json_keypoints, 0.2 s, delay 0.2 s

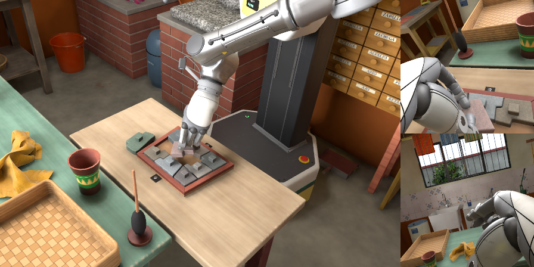R 512 -101 1009, 42 75 -51, 89 -23 39, 104, tips 9 -10 133, 25 112 135, 7 113 135, -11 113 131. L 641 281 750, 21 -19 -96, -69 -72 -1, 2, tips 18 -38 122, 19 -64 123, 7 -49 68, -11 -46 60. Camera 1040 878 1365, -47 -62 -63, -81 58 4
{"right": {"points": [462.1, -191.3, 1071.2, 456.8, -87.0, 985.6, 567.3, -115.6, 1033.2], "thumb": [8.8, -10.0, 133.1], "index": [24.9, 112.2, 134.9], "middle": [6.5, 112.7, 135.3], "ring": [-11.4, 113.1, 131.3]}, "left": {"points": [616.1, 304.0, 865.6, 633.4, 273.3, 750.4, 648.3, 288.9, 750.5], "thumb": [17.7, -38.5, 122.2], "index": [18.6, -63.8, 123.5], "middle": [7.2, -48.7, 67.5], "ring": [-10.7, -46.2, 59.9]}}

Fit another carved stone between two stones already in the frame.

{"right": {"points": [461.9, -191.3, 1071.2, 456.7, -87.0, 985.6, 567.1, -115.7, 1033.3]}, "left": {"points": [628.8, 278.1, 866.1, 636.3, 243.8, 751.0, 654.0, 253.1, 751.1], "thumb": [18.5, -51.4, 116.7], "index": [20.7, -51.2, 116.4], "middle": [7.2, -49.0, 67.6], "ring": [-10.7, -46.1, 60.2]}}
